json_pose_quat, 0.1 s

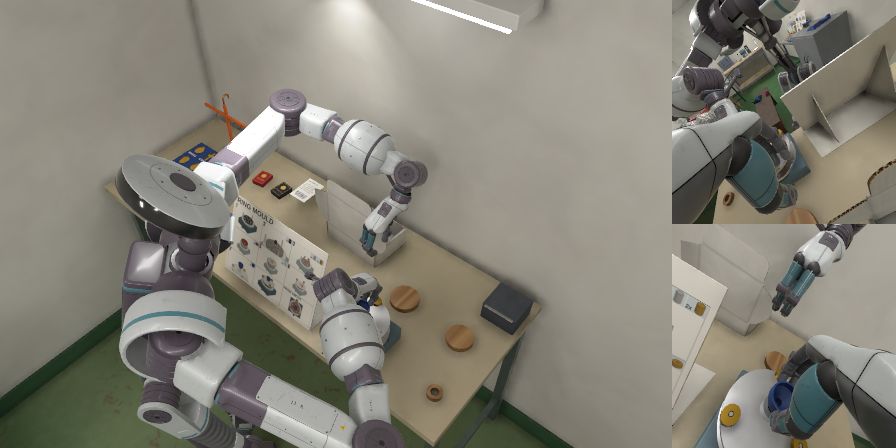R 473 108 983, 1 2 -100, 76 65 2, 44, tips 22 25 153, 33 88 154, 9 91 154. L 548 290 1050, 0 0 -100, 75 66 0, 41, tips 21 -27 153, 34 -88 155, 9 -89 154. Base. Camera 388 -939 2440, 2 69 -72, 100 -7 -4
{"right": {"position": [0.473, 0.108, 0.983], "rotation": [0.001, -0.421, -0.907, -0.010], "gripper": 0.044, "thumb": [0.022, 0.025, 0.153], "index": [0.033, 0.088, 0.154], "middle": [0.009, 0.091, 0.154]}, "left": {"position": [0.548, 0.290, 1.050], "rotation": [0.001, -0.410, -0.912, 0.001], "gripper": 0.041, "thumb": [0.021, -0.027, 0.153], "index": [0.034, -0.088, 0.155], "middle": [0.009, -0.089, 0.154]}, "base": [0.000, 0.000, 0.000]}

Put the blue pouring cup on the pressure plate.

{"right": {"position": [0.472, 0.107, 0.982], "rotation": [-0.002, -0.421, -0.907, -0.007], "gripper": 0.030, "thumb": [0.023, 0.043, 0.150], "index": [0.032, 0.080, 0.153], "middle": [0.009, 0.081, 0.152]}, "left": {"thumb": [0.022, -0.027, 0.153], "middle": [0.009, -0.089, 0.155]}}
